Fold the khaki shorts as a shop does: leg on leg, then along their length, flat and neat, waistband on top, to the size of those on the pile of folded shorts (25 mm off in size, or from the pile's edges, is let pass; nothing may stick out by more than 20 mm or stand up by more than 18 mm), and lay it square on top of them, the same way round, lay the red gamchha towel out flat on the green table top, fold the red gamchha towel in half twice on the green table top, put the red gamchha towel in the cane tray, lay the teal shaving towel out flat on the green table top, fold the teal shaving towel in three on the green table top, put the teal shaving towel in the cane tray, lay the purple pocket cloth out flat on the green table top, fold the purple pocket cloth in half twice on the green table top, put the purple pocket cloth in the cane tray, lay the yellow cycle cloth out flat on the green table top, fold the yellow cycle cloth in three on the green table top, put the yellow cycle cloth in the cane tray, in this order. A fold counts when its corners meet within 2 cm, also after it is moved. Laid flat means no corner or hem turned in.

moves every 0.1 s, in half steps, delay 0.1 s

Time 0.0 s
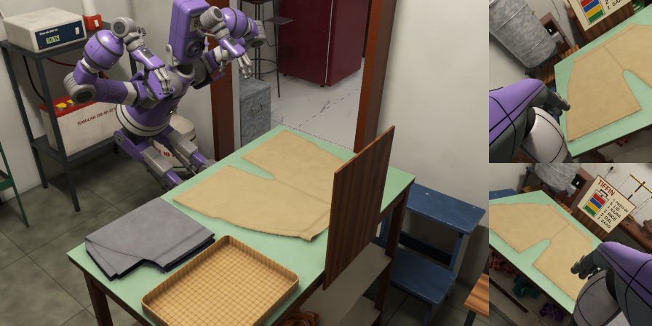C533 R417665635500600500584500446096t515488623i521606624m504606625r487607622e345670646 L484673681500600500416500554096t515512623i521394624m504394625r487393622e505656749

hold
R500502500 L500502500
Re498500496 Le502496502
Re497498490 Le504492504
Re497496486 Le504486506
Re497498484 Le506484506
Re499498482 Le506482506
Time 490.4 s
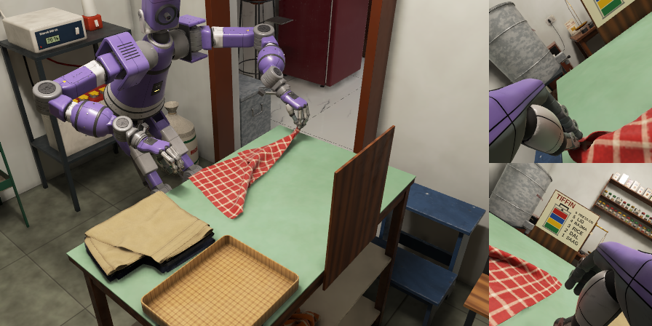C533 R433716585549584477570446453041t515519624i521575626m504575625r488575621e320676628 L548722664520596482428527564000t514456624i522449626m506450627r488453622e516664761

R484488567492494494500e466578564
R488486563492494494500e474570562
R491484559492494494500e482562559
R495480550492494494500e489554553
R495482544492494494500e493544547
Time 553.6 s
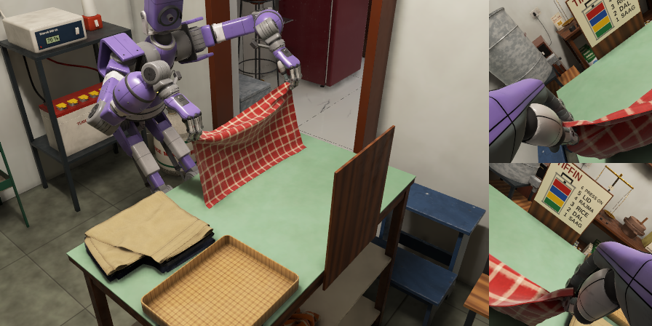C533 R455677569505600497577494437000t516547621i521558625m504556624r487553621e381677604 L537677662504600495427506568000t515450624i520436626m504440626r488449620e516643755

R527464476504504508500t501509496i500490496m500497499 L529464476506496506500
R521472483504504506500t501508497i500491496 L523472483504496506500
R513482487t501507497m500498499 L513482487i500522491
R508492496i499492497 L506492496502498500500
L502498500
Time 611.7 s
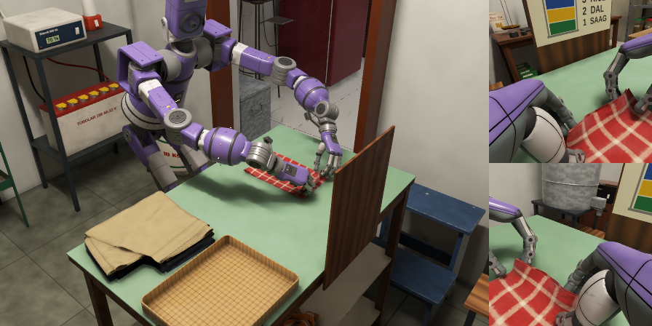C533 R541732576524588542593493463026t515526625i521568625m504568625r488568622e440683593 L561732598462588471450507586026t515474625i521433625m504433625r487432621e533678698

R502498500
hold
hold
hold
R496500492 L506500504
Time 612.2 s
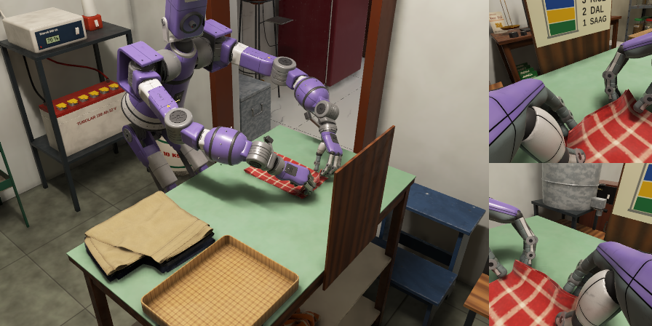C533 R542732576524588542593493463026t515526625i521567625m504568625r488568622e440683593 L561732598462588471450507587026t515473625i521433625m504433625r487432621e533678697

R493498484 L514500507
R490498475 L523498513
R488496471 L525496515
R486494469 L527492516
R484488471 L525490517
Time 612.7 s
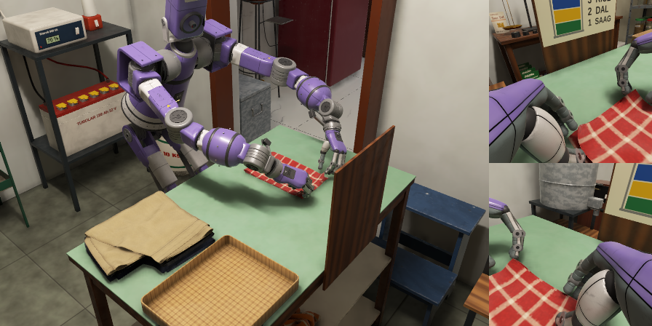C533 R539731570524588542593493463026t515526625i521567625m504568625r488568622e441683594 L566731601462588471450507587026t515473625i521433625m504433625r487432621e533679697

R484484473 L521484515
R484478475 L519480515
R487474483 L513476513e508480508
R489472489 L511472511
R492470494500500502500 L505466510
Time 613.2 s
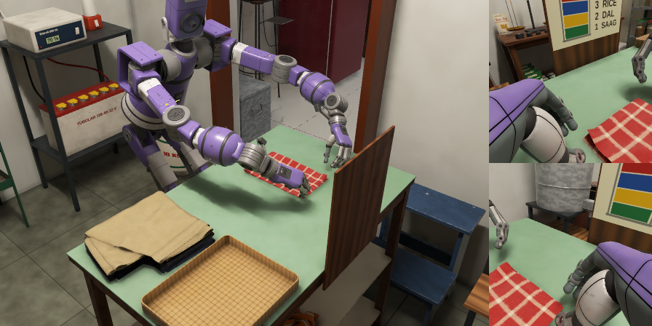C533 R535725564524588542593492463026t515526625i521567625m504568625r488568622e439679592 L570726604462588471450507587026t515473625i521433625m504433625r487432621e534675699

R492468494 L503466510
R494470498e485480487 L500470508
R494480500 L500476504
R496488500 L498488502
hold
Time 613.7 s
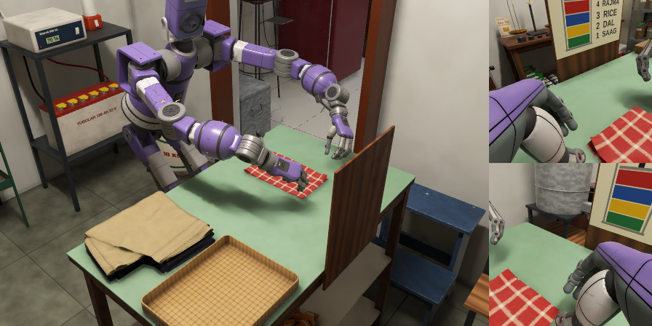C533 R534719564523588542593493463026t515526625i521567625m504568625r488568622e436676589 L570719606462588471450507586026t515473625i521433625m504433625r487432621e536672703

L500500500
hold
R500500502t500498500i500502500m500502500r500502500 Lt500503500i500498500m500498500r500498500
R501500510498502502500t500492500i500508500m500508500r500508500 L498498506500502498500t500508500i500492500m500492500r500492500
R501500520496504504500t500487500i500513500m500513500r500512500 L495496514498502494500t500511499i500489500m500489500r500490500
R500500532492508506500t500483500i500517500m500517500r500516500 L494494526493500490500
